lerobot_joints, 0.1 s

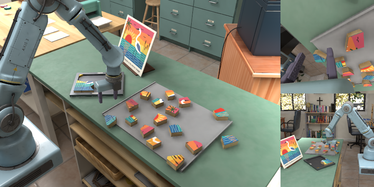R joints -9 32 -25 118 12 44 66, 483 -76 81, -5 3 -100, 94 -33 -5, 56. Torso joints 463. Base. Camera -91 -781 754, 58 56 -59, 69 -73 -1
{"j1.pos": -8.5, "j2.pos": 32.0, "j3.pos": -24.9, "j4.pos": 118.2, "j5.pos": 11.6, "j6.pos": 43.7, "j7.pos": 65.8, "grip.pos": 77, "t1.pos": 463.0, "forward.pos": 0.0, "left.pos": 0.0, "turn_left.pos": 0.0}

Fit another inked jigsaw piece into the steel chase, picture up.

{"j1.pos": -3.1, "j2.pos": 33.0, "j3.pos": -29.2, "j4.pos": 117.9, "j5.pos": 15.6, "j6.pos": 44.5, "j7.pos": 69.7, "grip.pos": 77, "t1.pos": 463.0, "forward.pos": 0.0, "left.pos": 0.1, "turn_left.pos": 0.0}
